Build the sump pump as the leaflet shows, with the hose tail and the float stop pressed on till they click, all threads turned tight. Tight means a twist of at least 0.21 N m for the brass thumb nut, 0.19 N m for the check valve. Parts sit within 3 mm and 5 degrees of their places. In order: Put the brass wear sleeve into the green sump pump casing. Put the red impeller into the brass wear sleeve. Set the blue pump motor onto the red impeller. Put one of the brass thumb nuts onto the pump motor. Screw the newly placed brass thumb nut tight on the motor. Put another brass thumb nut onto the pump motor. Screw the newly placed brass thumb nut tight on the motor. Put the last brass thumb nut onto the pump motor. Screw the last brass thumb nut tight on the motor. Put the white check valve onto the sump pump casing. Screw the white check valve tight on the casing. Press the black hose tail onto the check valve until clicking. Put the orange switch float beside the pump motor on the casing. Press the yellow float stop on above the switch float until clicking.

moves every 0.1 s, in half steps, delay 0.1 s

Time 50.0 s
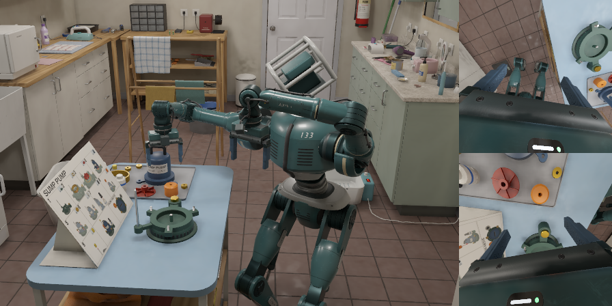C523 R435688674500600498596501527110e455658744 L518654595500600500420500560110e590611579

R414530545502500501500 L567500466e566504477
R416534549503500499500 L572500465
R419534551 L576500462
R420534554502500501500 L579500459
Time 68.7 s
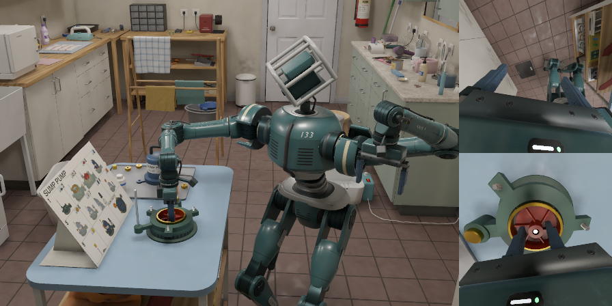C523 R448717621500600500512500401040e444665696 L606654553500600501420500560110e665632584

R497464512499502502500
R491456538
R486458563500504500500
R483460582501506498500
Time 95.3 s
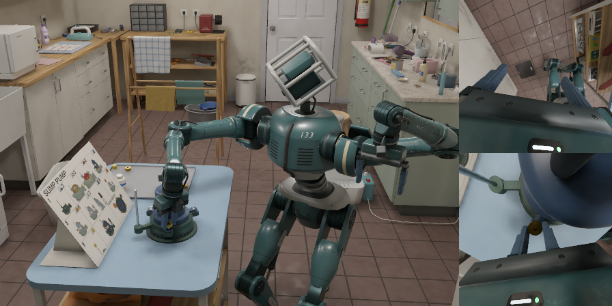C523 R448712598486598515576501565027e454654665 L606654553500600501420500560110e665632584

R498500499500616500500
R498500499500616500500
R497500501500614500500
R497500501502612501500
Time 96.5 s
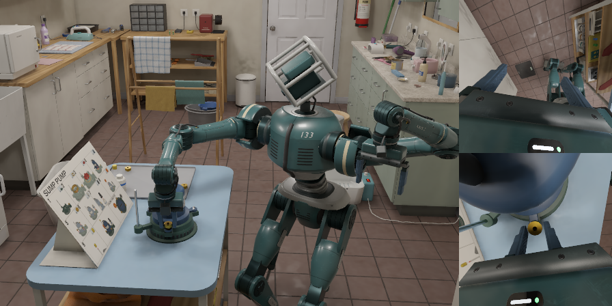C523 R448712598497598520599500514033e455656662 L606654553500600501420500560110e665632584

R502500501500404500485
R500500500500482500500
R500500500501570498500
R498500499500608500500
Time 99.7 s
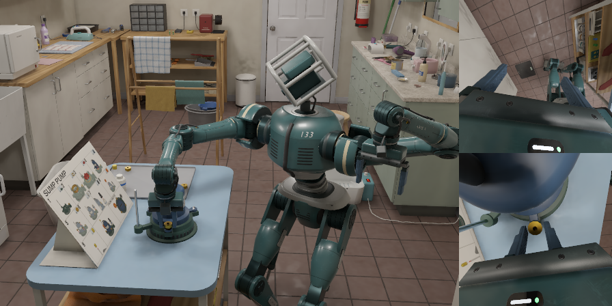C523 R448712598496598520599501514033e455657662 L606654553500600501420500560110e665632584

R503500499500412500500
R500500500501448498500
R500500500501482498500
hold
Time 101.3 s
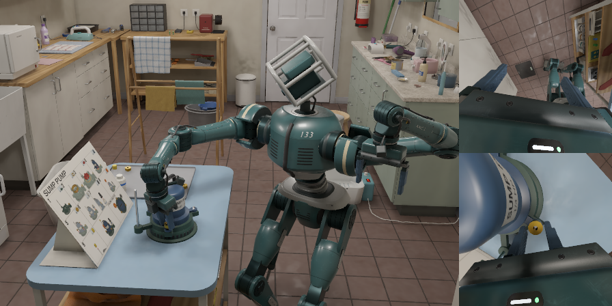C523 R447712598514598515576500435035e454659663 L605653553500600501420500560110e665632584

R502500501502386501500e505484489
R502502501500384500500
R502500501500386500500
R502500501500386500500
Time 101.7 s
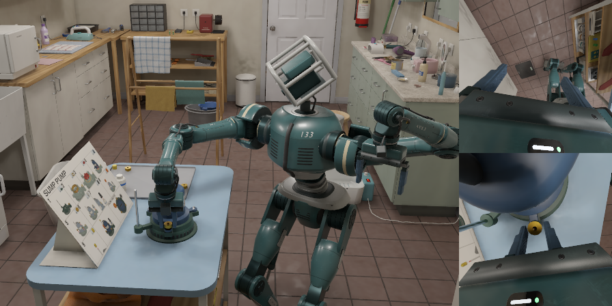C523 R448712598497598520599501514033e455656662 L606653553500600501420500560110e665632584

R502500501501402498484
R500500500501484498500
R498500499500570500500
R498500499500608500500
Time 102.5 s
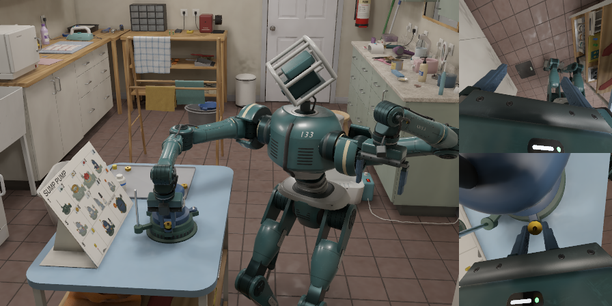C523 R448712598503598520599500486027e456657661 L606654553500600501420500560110e665632584

R499500502502598501510
R500500500502516501506
R501498498499432502500
R502498497499392502500
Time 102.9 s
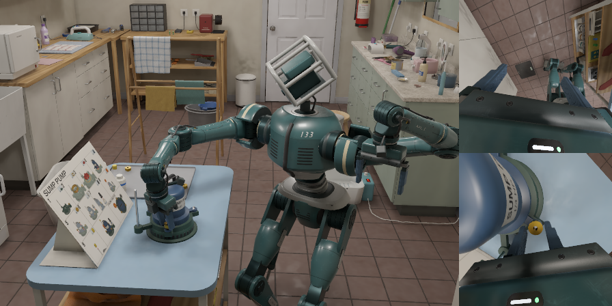C523 R447712598514598516576500435036e455658663 L605653553500600501420500560110e665632584

R502500501500386500500
R502500501501386498500
R502500501500386500500e494484513
R502500501500384500500
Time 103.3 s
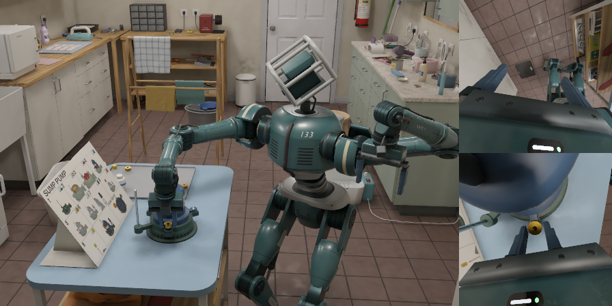C523 R448712598497598520599500514033e455657662 L606654553500600501420500560110e665632584

R502500501500402500485
R500500500500484500500
R498500499500570500500
R498500499501608498500
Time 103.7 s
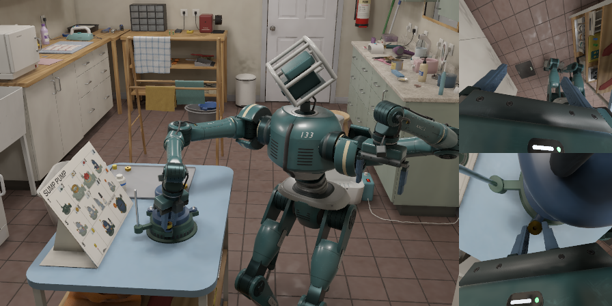C523 R448712598486598515576501565027e454655665 L606653553500600501420500560110e665632584

R498500499500616500500
R497500501500616500500
R497500501500614500500
R499500502502612501500
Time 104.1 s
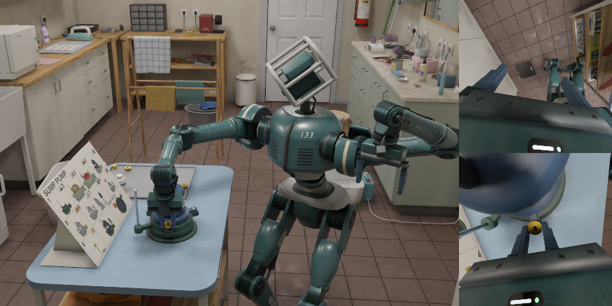C523 R448712598503598520599500485026e456657661 L606654553500600501420500560110e665632584

R499500502502598501510
R500500500500516500507
R501500498500432500500
R504500498500392500500
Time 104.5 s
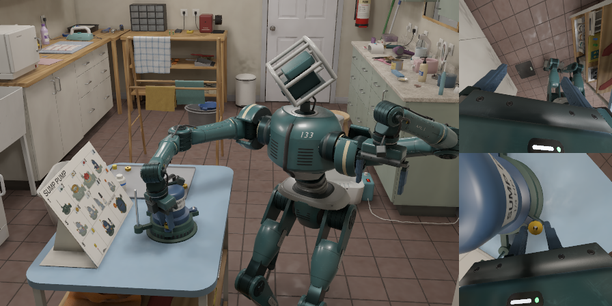C523 R447712598514598516576500435035e454658663 L605653553500600501420500560110e665632584

R502500501500386500500
R502500501500386500500
R502500501500386500500
R502500501500384500500e489486519
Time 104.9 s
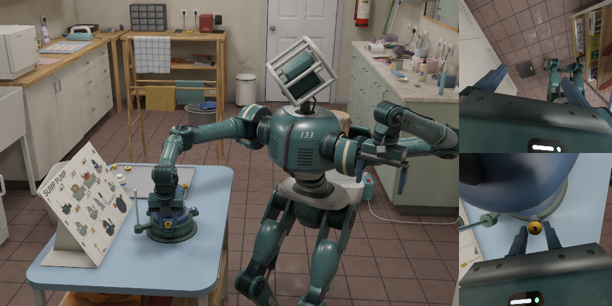C523 R448712598497598520599500514033e455657662 L606654553500600501420500560110e665632584

R500498500500402500484
R499500502500484500500
R498500499500570500500
R498500499500608500500
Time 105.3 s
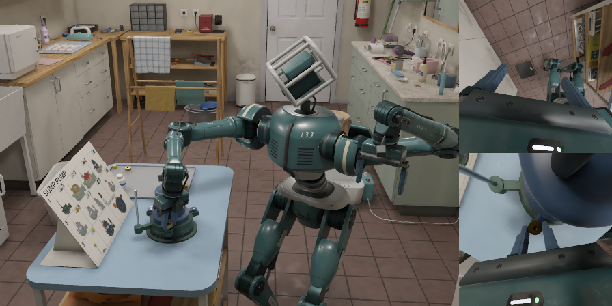C523 R448712598486598515576501565027e454655665 L606654553500600501420500560110e665632584

R498500499500614500500
R498500499500616500500
R498500499499614502500
R497500501499614502500
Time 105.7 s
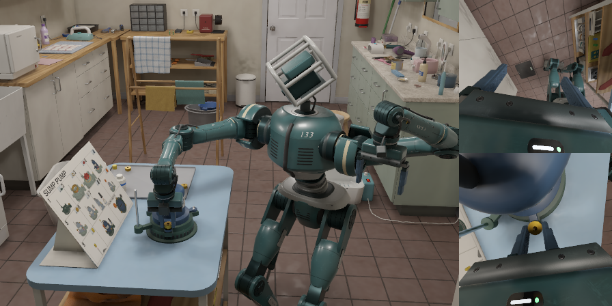C523 R448712598503598521599500486026e456657661 L606654553500600501420500560110e665632584

R497500501502600501510
R500500500502518501506
R501500498499430502500
R503500499499392502500
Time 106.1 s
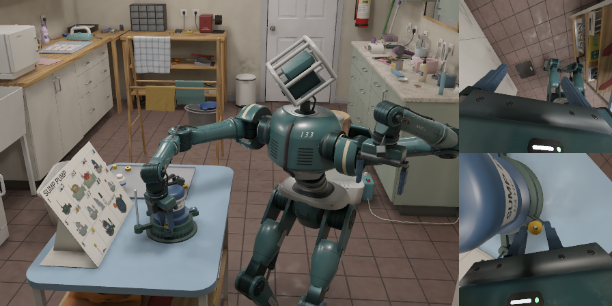C523 R447712598514598516576500435032e455659663 L605653553500600501420500560110e665632584

R502500501500386500500
R502500501501386498500
R503500499501386498500e496484509
R502500501500386500500
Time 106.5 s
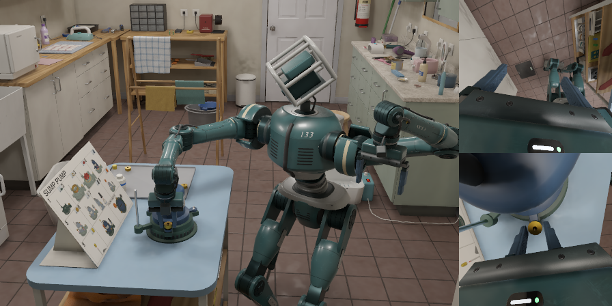C523 R448712598497598520599500514032e455657662 L606654553500600501420500560110e665632584

R502498501498402499485
R500500500500482500500
R500500500500570500500
R498500499500608500500
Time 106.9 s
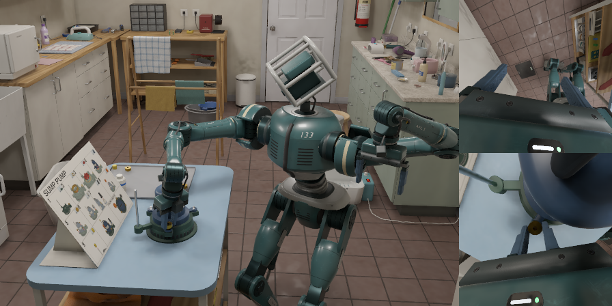C523 R448712598486598515576501565027e454655665 L605653553500600501420500560110e665632584

R498500499500614500500
R498500499500614500500
R498500499500614500500
R497500501500614500500
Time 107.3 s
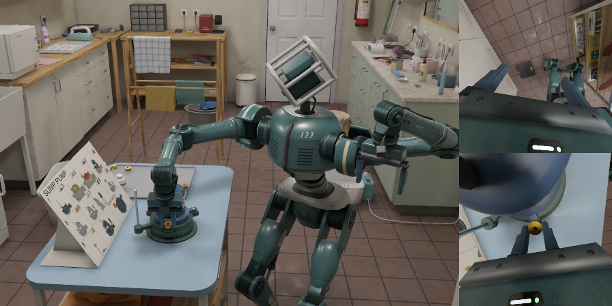C523 R448712598503598521599500486027e456657661 L606654553500600501420500560110e665632584

R497500501502598501510
R500500500500518500506
R501500498500432500500
R503500499499392502500
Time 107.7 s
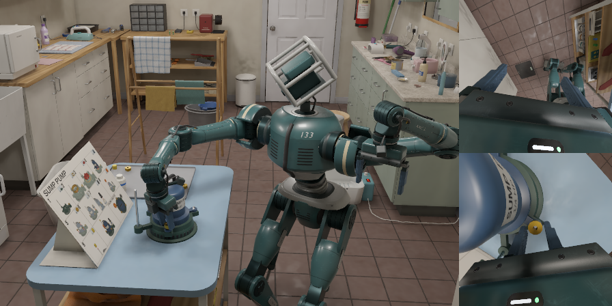C523 R447712598514598516576500435034e455658663 L606653553500600501420500560110e665632584

R503500499500384500500
R502500501500384500500
R502500501500388500500
R502500501500396500500
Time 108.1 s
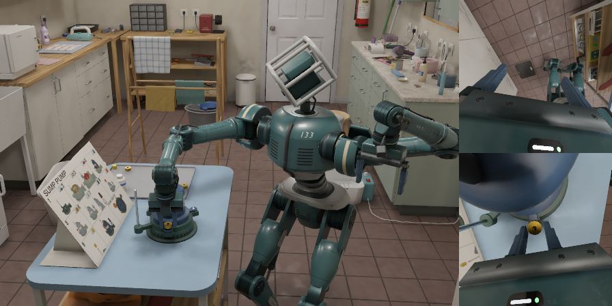C523 R448712598496598520599501515033e455657662 L606654553500600501420500560110e665632584

R500500500500410500500
R500500500501446498500
R500500500
hold
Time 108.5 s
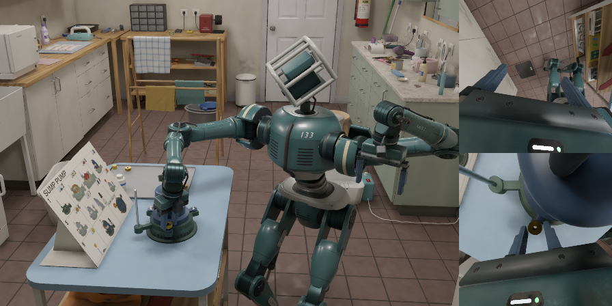C523 R448712598485598514571501570033e454656665 L606654553500600501420500560110e665632584

hold
R500500500500546500484e507494490
R500500500500592500500
R498498499499608502500
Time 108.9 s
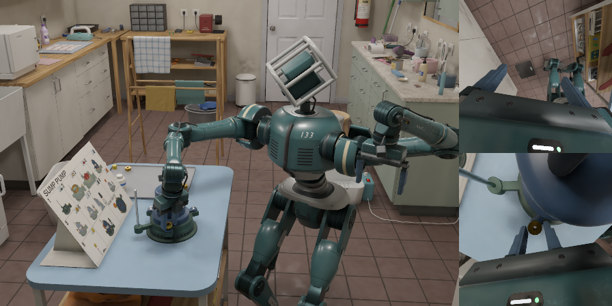C523 R448712598487598516580500560030e454655664 L606654553500600501420500560110e665632584

R498498499499608502500
R498498499500608500500
R497498501502608501500
R497498501502608501500
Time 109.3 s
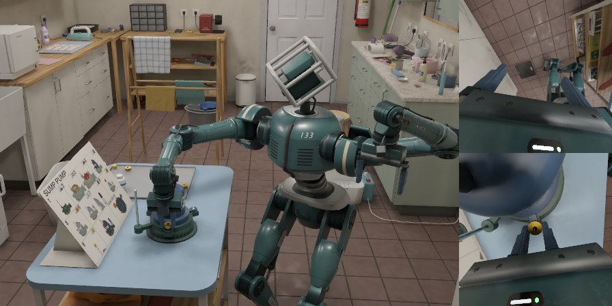C523 R448712598504598520598500482026e456657661 L606653553500600501420500560110e665632584

R499498502502592501510
R500498500499514502507
R500500500499430502500
R503502499502392501500
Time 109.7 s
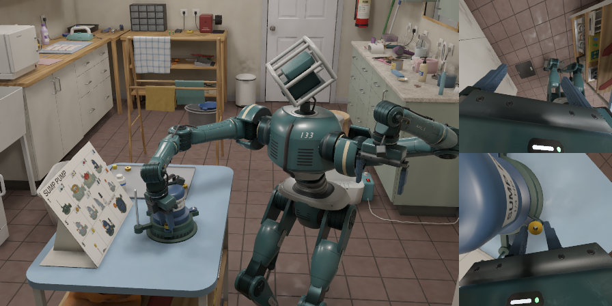C523 R447712598513598515576500435033e454658663 L605653553500600501420500560110e665632584

R501500498502386501500
R503500499500384500500
R502500501500386500500
R501500503500388500500
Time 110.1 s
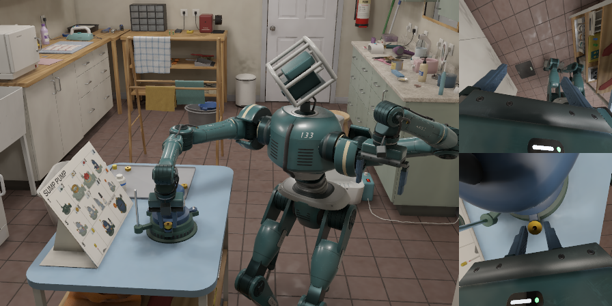C523 R448712598496598520599501515033e455657662 L606654553500600501420500560110e665632584

R502500501501402498484
R500500500501484498500
R500500500500570500500
R500500500500608500500
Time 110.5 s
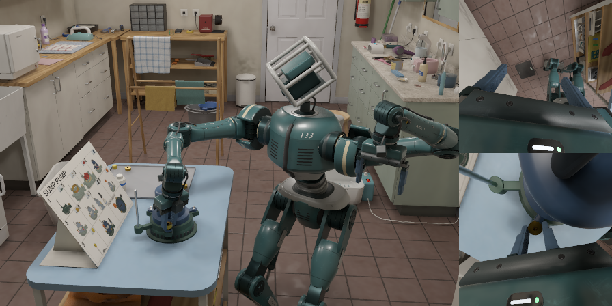C523 R448712598486598515576501565027e454656665 L605654553500600501420500560110e665632584

R498500499500614500500
R498500499500614500500e505502489
R498500499500614500500
R498500499499614502500
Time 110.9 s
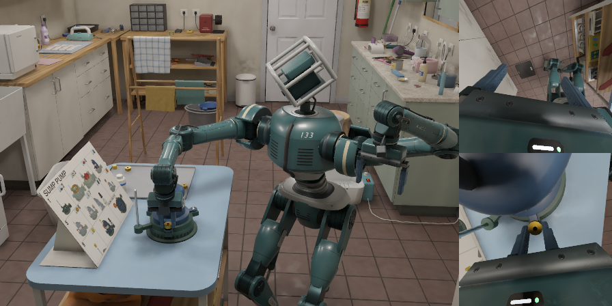C523 R448712598503598521599500486027e456657661 L606653553500600501420500560110e665632584

R497500501499596502510
R498500499500516500506
R500500500500432500500
R504498498499394502500
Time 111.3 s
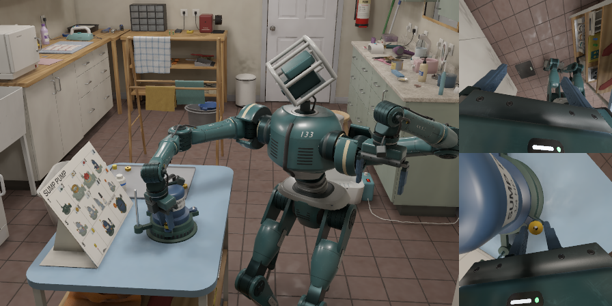C523 R447712598514598516577500436033e454658663 L605654553500600501420500560110e665632584

R503498499500386500500
R502500501500386500500
R502502501500386500500
R501500503500386500500
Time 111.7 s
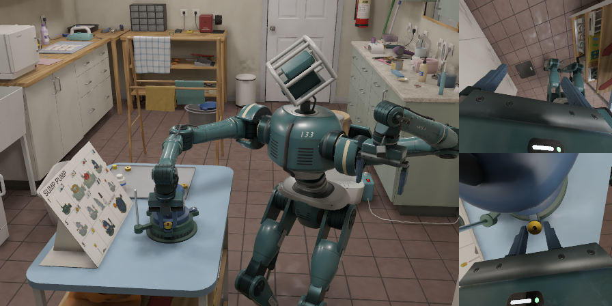C523 R448712598497598520599500514033e455657662 L606654553500600501420500560110e665632584

R502500501500402500485
R500500500500484500500
R498500499501570498500
R500500500501608498500
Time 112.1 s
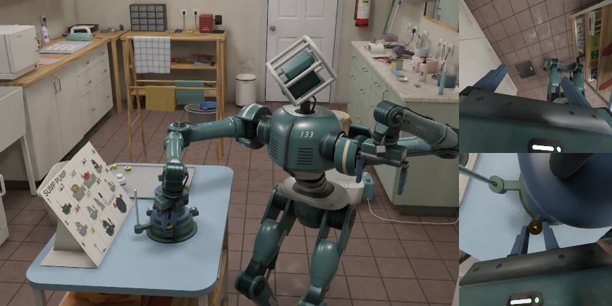C523 R448712598485598514572501569028e454656665 L606654553500600501420500560110e665632584

R498500499500614500500
R498500499500616500500
R497500501500614500500e499502502
R499500502502614501500
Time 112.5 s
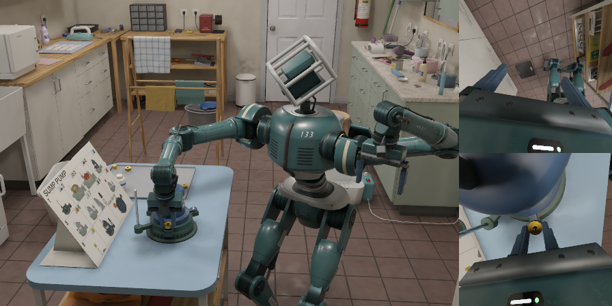C523 R448712598500598520600500497027e456658661 L606654553500600501420500560110e665632584

R499500502502598501510
R500498500500516500506
R500498500500430500500
R501500498499392502500
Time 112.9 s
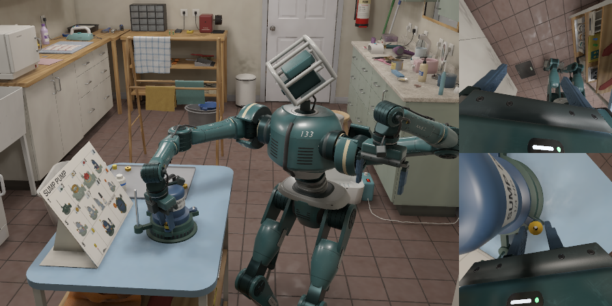C523 R447712598514598516576500435034e454658663 L605653553500600501420500560110e665632584

R503500499500386500500
R502500501500386500500
R502500501500386500500
R502500501500386500500
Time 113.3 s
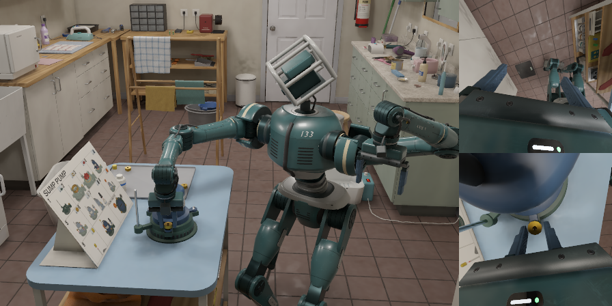C523 R448712598499598520600500503033e455657662 L606654553500600501420500560110e665632584

R502500501500402500485
R500500500500484500500
R498500499500570500500
R500500500501608498500
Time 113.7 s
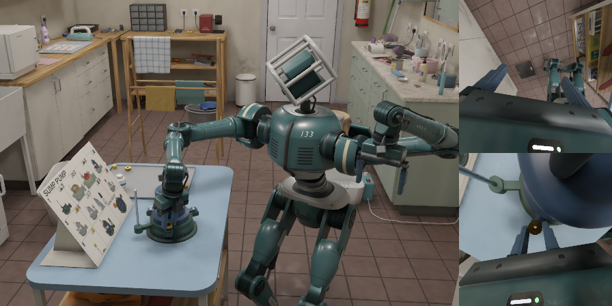C523 R448712598486598515576501565027e454656665 L606654553500600501420500560110e665632584

R498500499500614500500
R498500499500614500500
R497500501500614500500e500500500
R499500502500614500500
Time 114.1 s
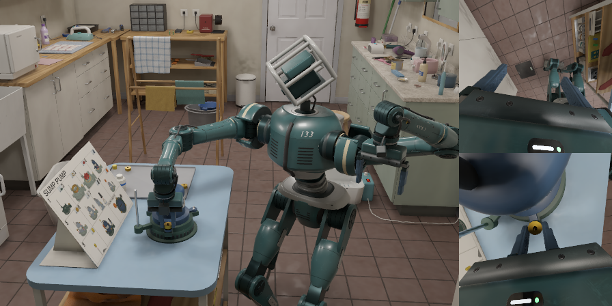C523 R448712598503598520599500486027e456658661 L606654553500600501420500560110e665632584

R499500502502600501510
R500500500502518501506
R500500500500430500500
R503500499500392500500
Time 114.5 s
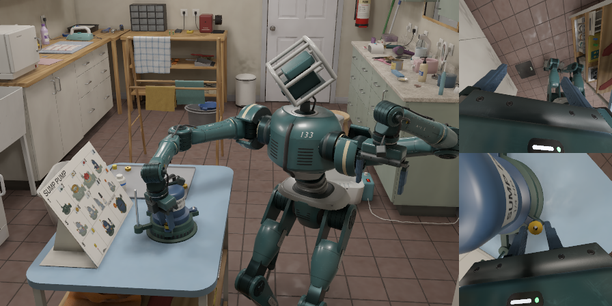C523 R447712598513598516576501435035e455658663 L605653553500600501420500560110e665632584

R503500499500386500500
R503500499500386500500
R502500501500386500500
R502500501500386500500
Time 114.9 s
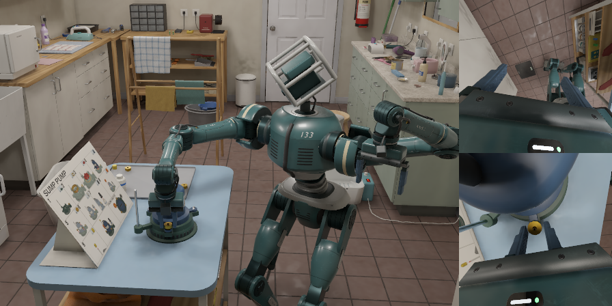C523 R448712598496598520599501514033e455657662 L606654553500600501420500560110e665632584

R500500500501402498485
R499500502501484498500
R498500499500570500500
R500500500500608500500
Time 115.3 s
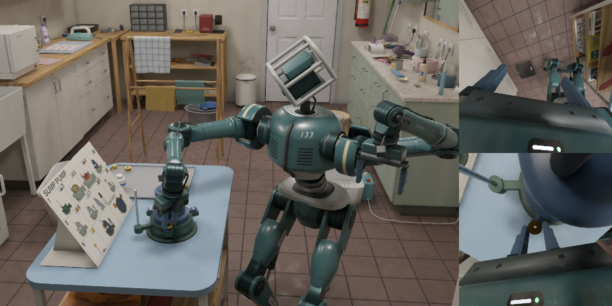C523 R448712598486598515576501565027e454656665 L606654553500600501420500560110e665632584

R497500501500616500500
R497500501500616500500
R499500502500616500500
R499500502500614500500
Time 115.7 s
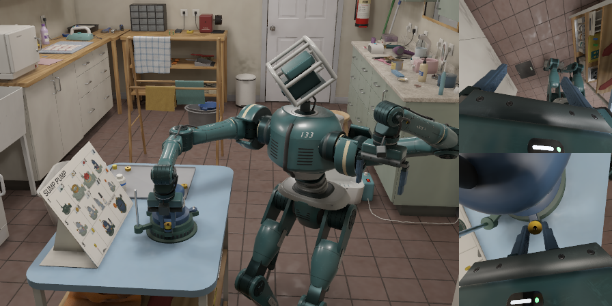C523 R448712598503598520599500486026e456658661 L606654553500600501420500560110e665632584

R499498502502598501510
R500498500502518501507
R500500500500432500500
R503500499500392500500e508486484
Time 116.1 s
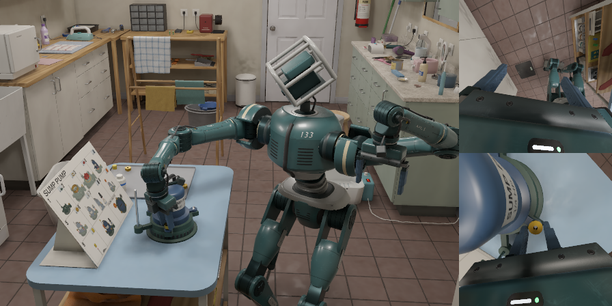C523 R447712598513598516576500435036e454659663 L605653553500600501420500560110e665632584

R503500499500384500500
R503500499500384500500
R502500501500388500500
R502498501500398500500
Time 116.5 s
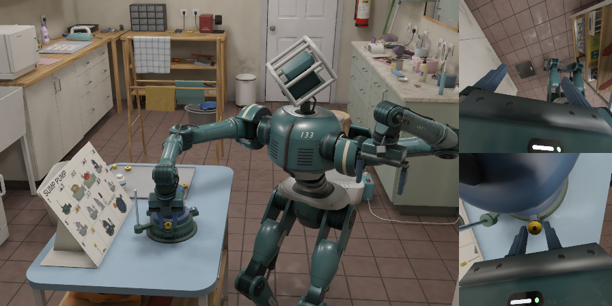C523 R448712598496598520599501515033e455657662 L606654553500600501420500560110e665632584

R502500501501410498500
R500502500501446498500
hold
hold
